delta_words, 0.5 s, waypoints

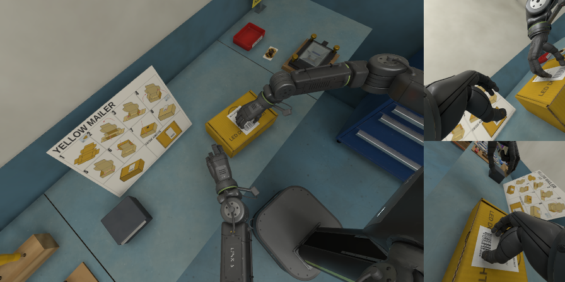R 126 706 360, 0 100 0, -93 0 -36, 40, tips 12 13 104, 17 66 105, 3 66 105, -11 66 102, -23 68 92. L 3 639 211, -20 74 64, 23 67 -71, 36, tips 13 -15 104, 20 -63 106, 5 -63 105, -9 -34 55, -18 -33 50. Base. Camera 800, -3 93 38, 100 3 0

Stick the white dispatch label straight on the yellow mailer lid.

R right 96 up 38 away 93 tipnear 5 tipleft 12 open 1t500500500m500501500r500500500l500500500 L right 0 open 1t500500500i500500500m500500500l500500500
